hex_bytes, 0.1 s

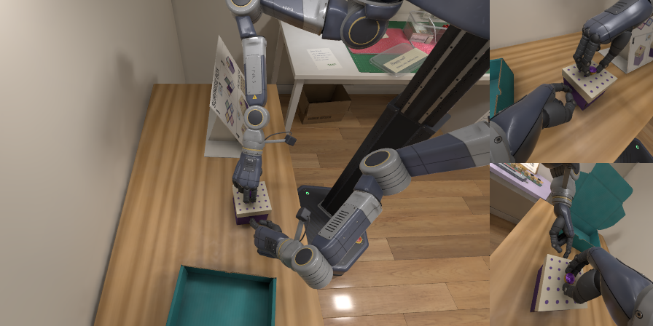R 53 681 362, 3 99 -12, -22 -11 -97, 19, tips 15 29 124, 23 63 125, 6 63 125, -10 43 56, -22 41 51. L 117 726 271, 27 79 54, 96 -18 -22, 0, tips 33 -78 95, 29 -110 121, 5 -41 64, -10 -38 59, -22 -38 54. Base. Camera 788, 4 82 57, 100 -5 0

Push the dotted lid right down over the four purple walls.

7FE80781987B7C97FDF5480080080080080080080080080080080080080080080078A8A979C800800800FFF8008008007FE7FF810800800800800800800800800800800800800
